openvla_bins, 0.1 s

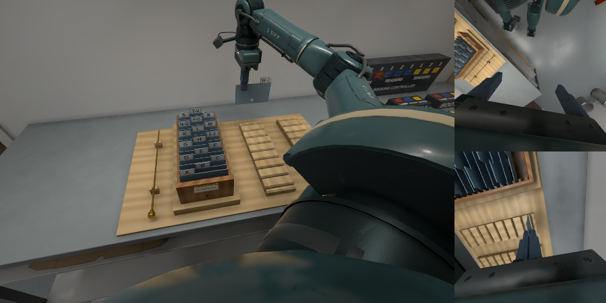R 56 -221 657, -1 72 70, -19 -69 70, 1. L -318 -6 -17, 0 72 70, -69 50 -52, 110. Base. Head -46 44. Camera 497, 0 -72 -70

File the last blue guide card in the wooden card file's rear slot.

114 123 119 127 127 129 1 128 128 128 128 128 128 255 128 128 128 128 128
